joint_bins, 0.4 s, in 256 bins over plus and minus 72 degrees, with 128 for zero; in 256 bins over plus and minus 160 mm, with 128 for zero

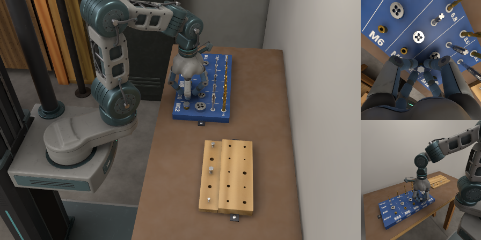R joints -31 -11 -6 131 0 56 129, 396 266 48, 0 0 -100, 7 -100 0, 27, tips 0 -23 157, 23 0 157, 0 23 157, -23 0 157. Torso joints 546. Base. Camera 510 -789 980, -9 70 -71, 99 12 -2

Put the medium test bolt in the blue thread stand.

134 128 119 123 128 142 117 33 128 131 128 123 128 126 128 123 126 134 128 126 128 128 128 128
